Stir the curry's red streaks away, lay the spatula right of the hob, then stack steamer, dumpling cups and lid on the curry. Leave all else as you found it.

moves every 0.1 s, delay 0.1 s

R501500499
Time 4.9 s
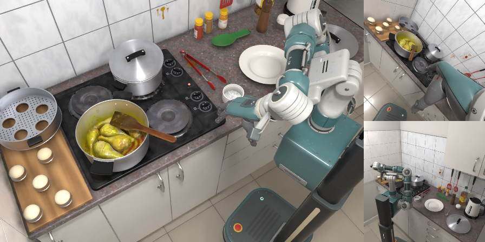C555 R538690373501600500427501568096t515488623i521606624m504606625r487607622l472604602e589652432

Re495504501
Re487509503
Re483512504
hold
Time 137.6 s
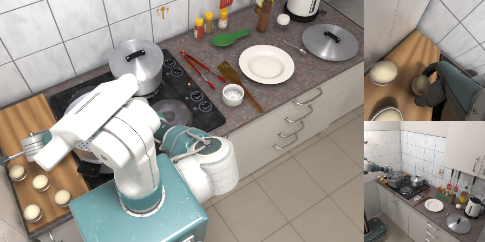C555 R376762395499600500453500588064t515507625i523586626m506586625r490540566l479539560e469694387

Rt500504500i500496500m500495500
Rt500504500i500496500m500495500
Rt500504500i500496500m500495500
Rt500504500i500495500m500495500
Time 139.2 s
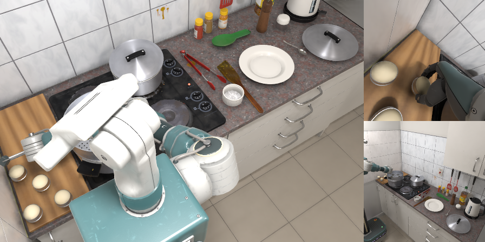C555 R376762395499600500453500588048t515514624i523576626m506576626r490540560l479540554e469694387

R501483499r500501497l500501498e500490506
R500469499e499484509
R500457499500501500500e499480511
R500450498r499501499l500501498e499478511
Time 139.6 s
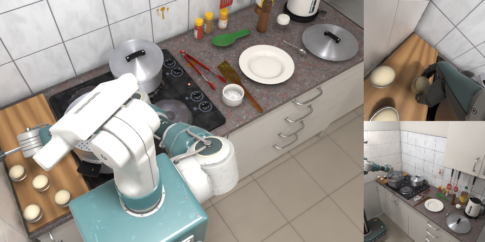C555 R376750395499600500453500588048t515514624i523576626m506576626r490541557l478541552e470688391

R501448499500501500500e499476510
R501447499500502500500e497475508
R500447499r500502499e495475506
R502448500500502499500e498476506
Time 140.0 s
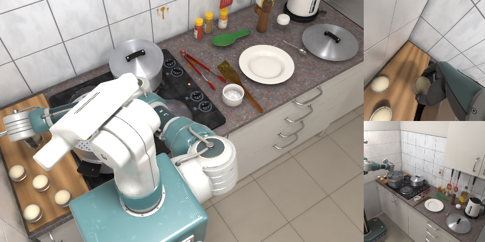C555 R376728396499600500455500589048t515514624i523576626m506576626r490542556l478542551e470677395

R506449502500502500500e500476507
R516457508500504500500e509479511
R530469516500506500500
R540483522500508499500
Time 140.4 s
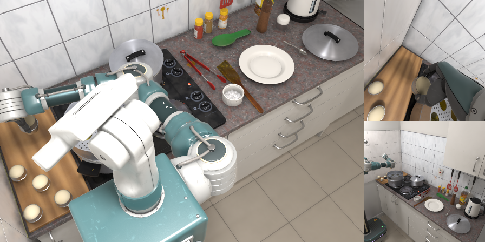C555 R383709399499600500461500592048t515514624i523576626m506576626r490543556l478542550e474669400

R544493526500508499500
R544499526500508500500e538501518
R544501525500508500500e539501516
R544501525500508499500e538502513
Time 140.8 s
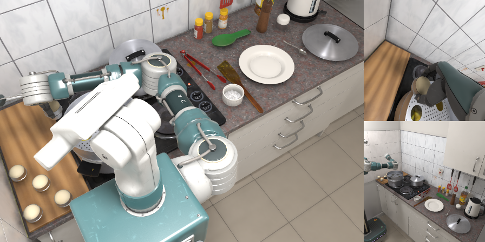C555 R402708412499600500472500596048t515514624i523576626m506576626r490543556l478542550e491669408

R543502524500508499500e537504510
R536510520500507499500e533505507
R525521514500505499500
R514527508500503500500
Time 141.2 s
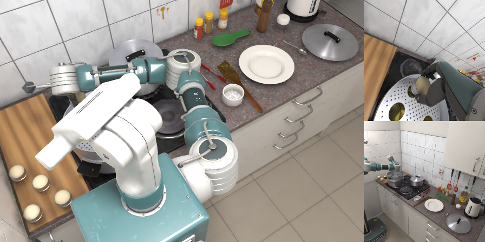C555 R418713421500600500482500598048t515514624i523576626m506576626r490543556l478542550e505672411

R505525502
R501517499
R500507498
hold
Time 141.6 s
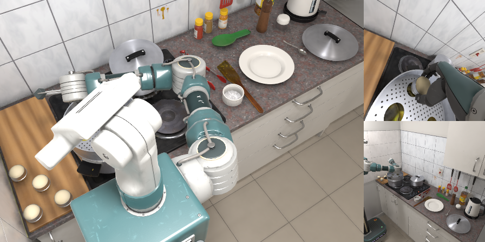C555 R419721422500600500483500599048t515514624i523576626m506576626r490543556l478542550e507676411

hold
hold
R500506500500501499500
R501513501
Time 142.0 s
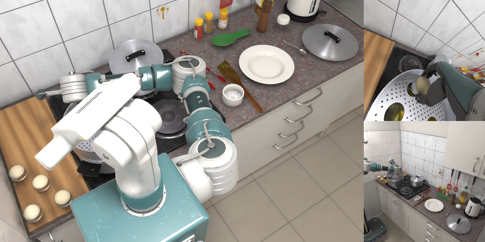C555 R419722422500600500484500599048t515514624i523576626m506576626r490543556l478542550e507676410

R501515500
R501513499
R501512499
R500511498e500503499
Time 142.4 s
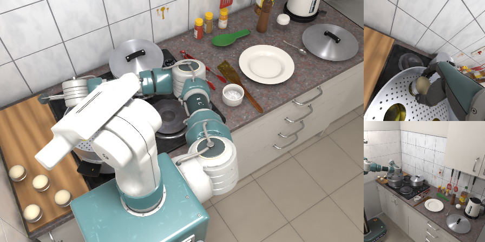C555 R420728423501600500484500599048t515514624i523576626m506576626r490543556l478542550e507680410

R500510498e499503499
R500509499e500503499
R500506499
hold
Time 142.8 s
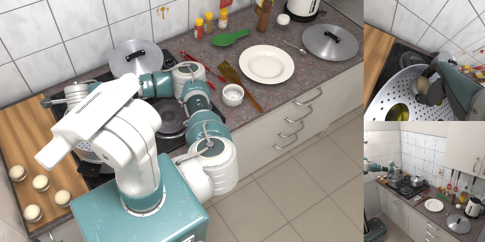C555 R420732423501600500484500599048t516513624i523576626m506576626r490543556l478542550e507681409

hold
hold
hold
Rt500506500i500498500m500497499
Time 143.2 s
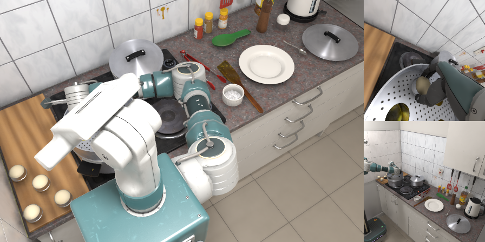C555 R420732423500600500484500599048t516513624i523576626m506576626r490543556l478542550e508681409

Rt499500500i500500501m500499500
Rt500499500i500501500m500501500
Rt500499500i500502500m500502500
Rt500499500i500503499m500503500
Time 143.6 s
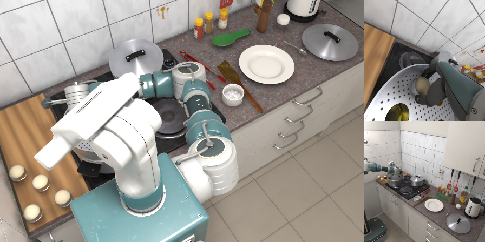C555 R420732423501600500484500599052t516510625i524577626m506577626r490543556l478542550e508681409

Rt500498500i500503500m500503500
Rt500493500i500510500m500510500r500498504l500499503
Rt499493500i500509500r500499503
Rt499497500r500498507l501498506
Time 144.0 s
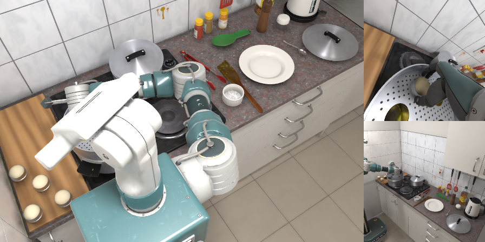C555 R420732423501600500484500599066t516505625i524586626m506585626r490542558l478541553e508681409

Rt499501500r500500504l500499503
Rr500500504
Rr500500502l500500502
Rm500502499r500500502
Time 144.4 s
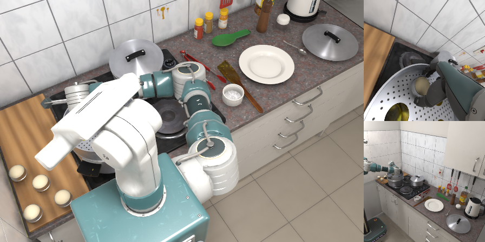C555 R420732423500600500484500599067t515505625i524588626m506587626r490541564l478540556e508681409

hold
R499494499r500499501l501500501
R499483499r500499501l501500501
R499471498m500502500
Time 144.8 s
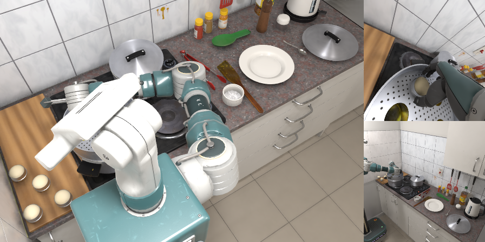C555 R420729423500600500484500599068t515505625i524588626m506588625r490541565l479540558e507679410

R500462496500499500500l500500501
R497462487500497500500m500499501r500500501l500499501e497482504
R493469473500493500500e492485502
R489481460500490500500m500499500e489492500
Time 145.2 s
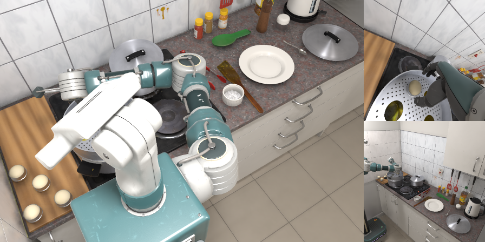C555 R418714417500600500479500598068t515505625i524588626m506588626r490540566l478539560e506673411

R487492452500488499500
R486499449500486499500
R485502448500486500500
R486502449500486500500
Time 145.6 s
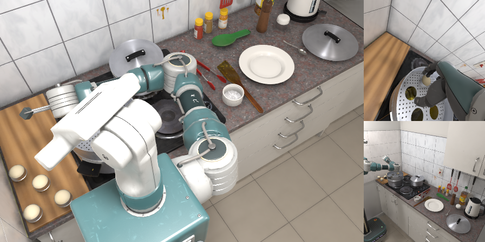C555 R413712396500600500460500592067t515505625i524588626m506588625r490540566l478539560e498673409

R486501449500486500500e477502493
R486501449500486500500e476501492
R486501448500487500500e474502490
R486504449499487500500e474505488
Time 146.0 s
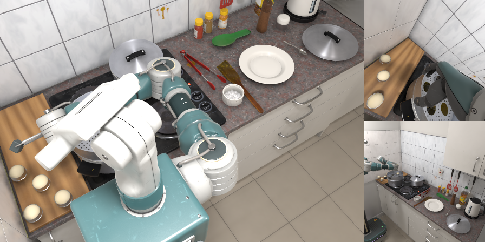C555 R407713375500600501442499582067t515505625i524588626m506588625r490540566l478539560e487674405

R486508451499487500500e474506486
R488518458500488500500
R491530468500491500500
R495541480500495500500
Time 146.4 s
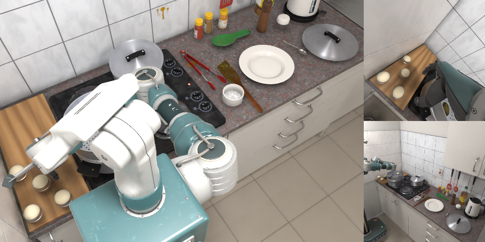C555 R401721357500600500429500571067t515505625i524588626m506588625r490540566l478539560e477679400

R498545490e502521494
R500546497e506520496
R500545499e506520495
R501539499
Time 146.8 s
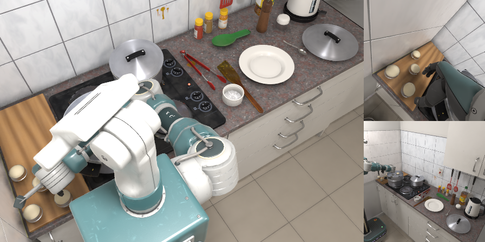C555 R401741354500600501428500569067t515505625i524588626m506588625r490540566l478539560e478688397

R501530499
R500519499
hold
R500501499
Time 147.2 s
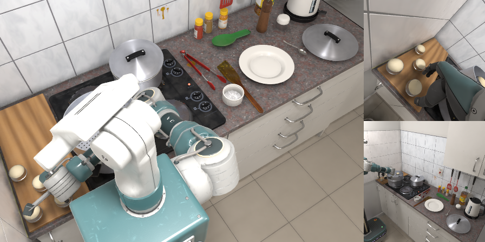C555 R401749354500600501428500569067t515505625i524588626m506588625r490540566l478539560e480693395

hold
hold
R499509498499499500500
R498518498
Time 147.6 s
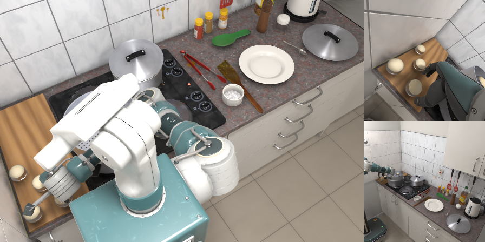C555 R401751354500600500428500569067t515505625i524588626m506588625r490540566l478539560e480693395

R499521499e501507496
R499519498e500506496
R500518498e501507496
R500515499
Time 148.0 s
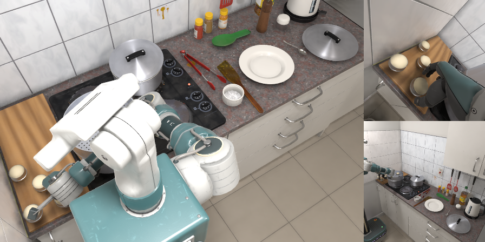C555 R400760354500600500427500569067t515505625i524588626m506588625r490540566l478539560e481697393

R500508499
hold
hold
Rt500501500i500499500m500497500
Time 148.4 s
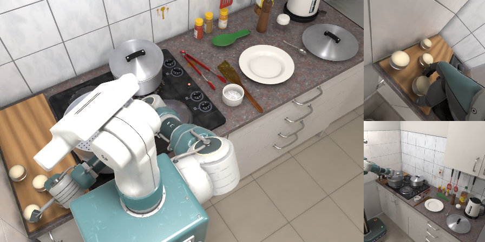C555 R400762354500600500427500569067t515505625i524588626m506588625r490540566l478539560e481698392

Rt500504500i500496500m500495500
Rm500495500
R500500499t500503500i500496500m500495500
Rt500503500i500496500m500495500
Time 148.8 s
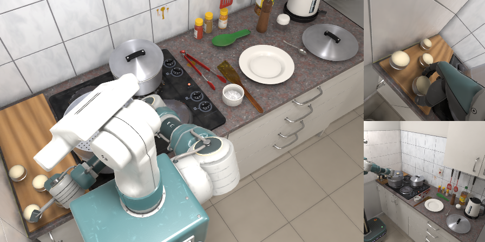C555 R400762354500600500427500569059t515509625i524584626m506582625r490540566l478539560e481698392

Rt500504500i500496500m500495500
Ri500495500m500495500
Rt500504500i500495500m500495500
Rt500499500i500495500m500501500
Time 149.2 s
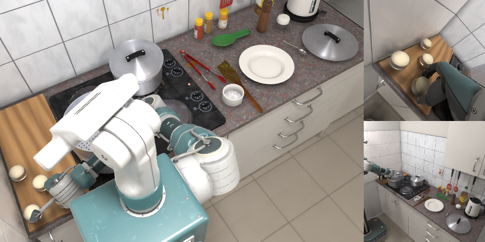C555 R400762354500600500427500569051t515512625i524578626m506577625r490540566l478539560e481698392

Ri500494500m500501500
Ri500494500
Rt500505499i500499499m500497499r500500499
Rt501511499i500498499m500495499r500500497l500501498
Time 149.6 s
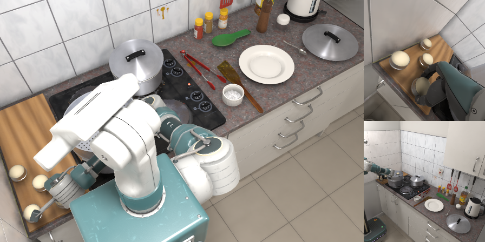C555 R400762354500600500427500569051t515510625i524574626m506577625r490540566l478539560e481698392

Rt501515499i499496499m500494499l501500497
Rt501512499r500500497l501501497
Rt501512499i499493499m500493499r500500497l501501497
Ri499492499r500500497
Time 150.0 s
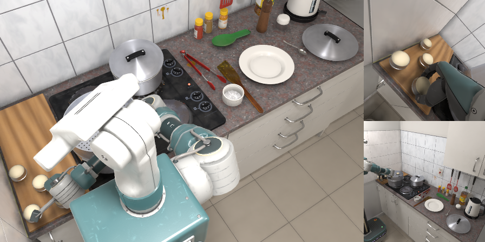C555 R400762354500600500427500569048t515513624i524575625m506576625r490540562l479540556e481698392

Rr500500497l500500498
Rt500512499r500500497l500500498
R500498499
R500489499i499494499r500501497l500501498
